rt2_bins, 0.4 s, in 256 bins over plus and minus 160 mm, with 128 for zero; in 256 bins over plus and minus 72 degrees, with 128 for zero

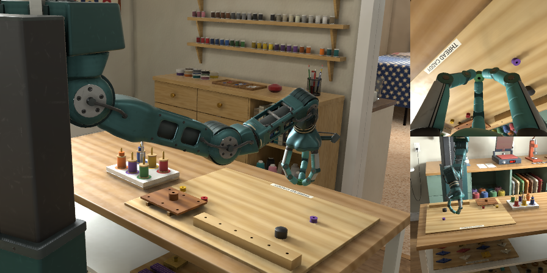R 622 -316 929, 0 0 -100, -100 -4 0, 15, tips 0 -15 152, 14 8 152, -14 8 152. Base. Camera -633 -582 1404, 88 39 -27, 42 -91 2

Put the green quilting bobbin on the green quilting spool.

0 128 128 151 128 128 128 254 128 128 128 128 128 128 128 128 128 128 128 128
